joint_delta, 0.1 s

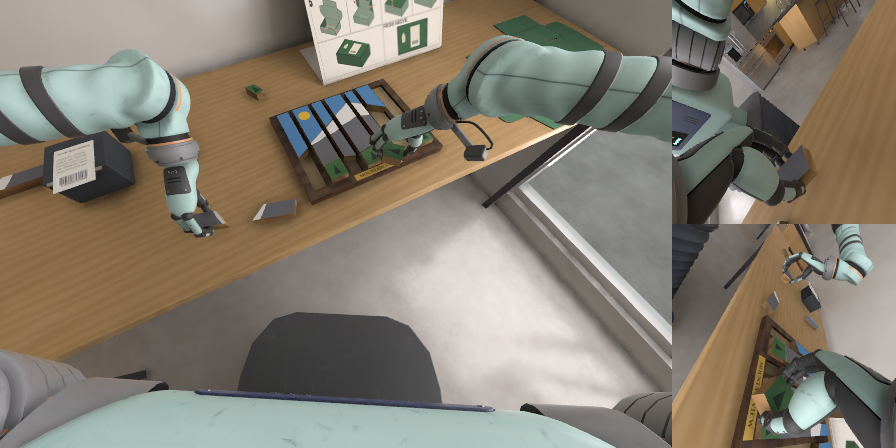R joints 92 67 -76 112 109 -52 -14, 520 -95 877, 23 -3 -97, 6 100 -2, 38, tips 13 14 104, 20 65 105, 6 66 105. L joints 89 82 -78 119 163 -112 -78, 358 256 867, 0 0 -100, 98 20 0, 25, tips 14 -21 105, 21 -58 106, 5 -59 105. Torso joints 152. Base. Camera 193 4 1238, 41 3 -91, 5 -100 -1

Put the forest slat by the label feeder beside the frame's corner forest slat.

R515504482498427508614486t501516497i499492499m500491498 L500500500500500500500485t502483496i499510498m500507497 B500500500
